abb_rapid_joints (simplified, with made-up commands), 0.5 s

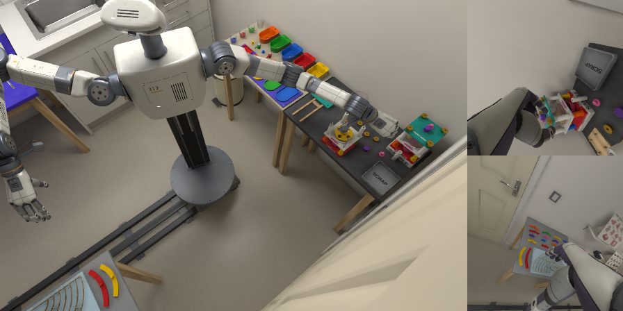R joints 41 123 -41 119 109 -46 8, 390 -487 405, 0 0 -100, 100 0 0, 96, tips 15 -12 123, 21 106 124, 4 106 125, -13 107 122, -28 104 102. L joints 0 57 24 76 16 -55 -17, 436 819 223, -19 71 -68, -96 -27 -1, 16, tips 15 -25 124, 16 -68 125, 7 -44 74, -10 -40 66, -21 -39 59. Torso joints 790. Base. Camera 891 60 1276, -46 9 -88, 30 95 -6
T_ROB_R: MoveAbsJ [41.3,122.8,-40.7,119.4,108.7,-46.2,8.3], v10, fine, tool0;
T_ROB_R: g_MoveTo 96.0;
T_ROB_R: Set_thumb [14.9,-12.0,123.1];
T_ROB_R: Set_index [21.1,105.6,124.2];
T_ROB_R: Set_middle [3.9,106.3,125.3];
T_ROB_R: Set_ring [-12.6,106.7,121.6];
T_ROB_R: Set_little [-28.1,104.4,102.2];
T_ROB_L: MoveAbsJ [0.0,57.5,23.6,76.0,16.3,-54.9,-17.2], v10, fine, tool0;
T_ROB_L: g_MoveTo 16.0;
T_ROB_L: Set_thumb [15.3,-25.0,124.2];
T_ROB_L: Set_index [15.5,-68.5,125.3];
T_ROB_L: Set_middle [6.7,-43.5,74.3];
T_ROB_L: Set_ring [-9.6,-40.0,66.3];
T_ROB_L: Set_little [-21.4,-38.8,59.1];
Set_torso [790.3];
Set_base [0.0,0.0,0.0];

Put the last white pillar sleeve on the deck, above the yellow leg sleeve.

T_ROB_R: MoveAbsJ [41.5,122.9,-40.9,119.5,108.7,-46.2,8.2], v10, fine, tool0;
T_ROB_L: MoveAbsJ [35.4,60.3,2.1,40.9,28.6,-40.2,-39.6], v300, fine, tool0;
T_ROB_L: g_MoveTo 15.7;
T_ROB_L: Set_thumb [15.4,-25.4,124.2];
T_ROB_L: Set_index [15.2,-68.2,125.1];
T_ROB_L: Set_middle [6.6,-43.6,74.4];
T_ROB_L: Set_little [-20.9,-38.8,58.8];
